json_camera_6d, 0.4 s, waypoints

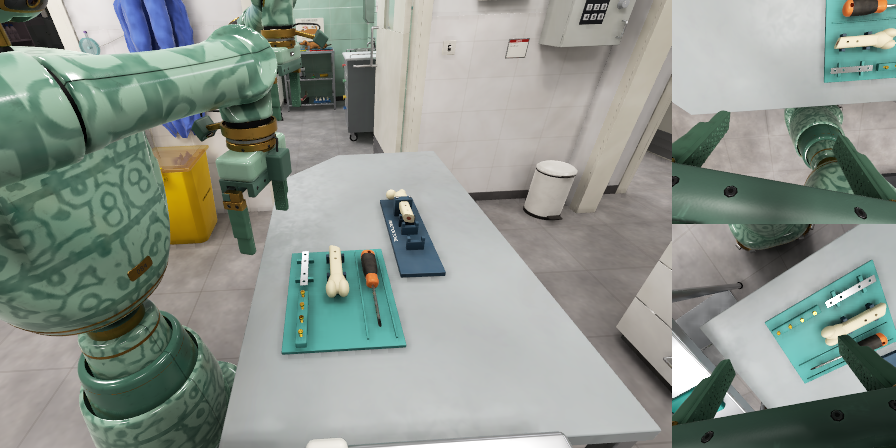R -105 -3 496, 3 84 54, 26 -53 81, 110. L -110 -260 737, 3 84 54, -25 53 -81, 110. Base. Camera 1345, -3 -84 -54
{"right": {"position": [-0.105, -0.003, 0.496], "rotation": [-0.966, -0.114, 0.231, 0.256, -0.534, 0.806], "gripper": 0.110}, "left": {"position": [-0.110, -0.260, 0.737], "rotation": [0.967, 0.113, -0.230, -0.255, 0.534, -0.806], "gripper": 0.110}, "base": [0.000, 0.000, 0.000]}

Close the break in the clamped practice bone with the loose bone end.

{"right": {"position": [-0.106, -0.003, 0.496], "rotation": [-0.966, -0.114, 0.231, 0.256, -0.534, 0.806], "gripper": 0.110}, "left": {"position": [-0.110, -0.260, 0.737], "rotation": [0.967, 0.113, -0.231, -0.255, 0.534, -0.806], "gripper": 0.110}, "base": [0.037, 0.029, -0.025]}
